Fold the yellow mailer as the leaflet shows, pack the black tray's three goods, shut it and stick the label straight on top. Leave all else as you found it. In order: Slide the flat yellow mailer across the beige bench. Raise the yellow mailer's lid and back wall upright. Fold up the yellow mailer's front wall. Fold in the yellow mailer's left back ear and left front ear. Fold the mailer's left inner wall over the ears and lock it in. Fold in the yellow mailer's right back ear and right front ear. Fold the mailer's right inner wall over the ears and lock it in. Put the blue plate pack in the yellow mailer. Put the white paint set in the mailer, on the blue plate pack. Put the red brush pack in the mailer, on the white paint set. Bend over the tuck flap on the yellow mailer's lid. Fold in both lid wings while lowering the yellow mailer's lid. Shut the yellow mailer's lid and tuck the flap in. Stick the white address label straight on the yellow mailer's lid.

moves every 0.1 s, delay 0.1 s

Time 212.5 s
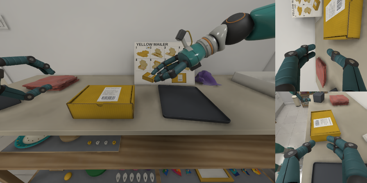C527 R520527331419559505506500600030t500476646i512523647m488523647e614477272 L430525318527541587496591459030t500524645i512477647m488477647e405544207 E500528

hold
hold
hold
hold
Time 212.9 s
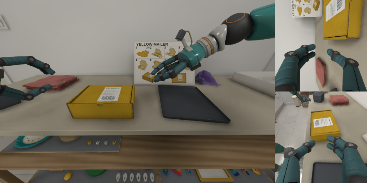C527 R520527331419559505506500600030t500476646i512523647m488523647e614477272 L430525318527541587496591459030t500524645i512477647m488477647e405544207 E500528

done
